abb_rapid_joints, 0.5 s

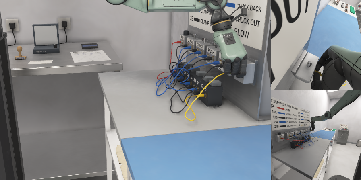R joints 21 47 43 -15 -74 78, 764 -287 158, 22 30 -93, -1 -95 -31, 0, tips 20 43 128, 25 66 131, 8 54 76, -14 52 68. Torso joints 840. Base. Camera 219 -1326 477, 17 93 -32, 98 -18 -1
MoveAbsJ [20.9,46.5,43.2,-15.4,-73.7,77.6], vmax, fine, tool0;
g_MoveTo 0.0;
Set_thumb [20.1,43.0,127.7];
Set_index [24.6,66.3,130.8];
Set_middle [8.4,53.7,75.8];
Set_ring [-13.6,51.6,67.6];
Set_torso [840.0];
Set_base [0.0,0.0,0.0];

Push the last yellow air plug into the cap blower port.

MoveAbsJ [20.9,46.5,43.7,-15.3,-74.1,77.1], vmax, fine, tool0;
Set_thumb [19.4,41.1,127.5];
Set_index [24.3,68.0,130.9];
Set_middle [8.4,53.7,75.9];
Set_ring [-13.6,51.5,67.7];
Set_base [0.4,0.0,0.0];
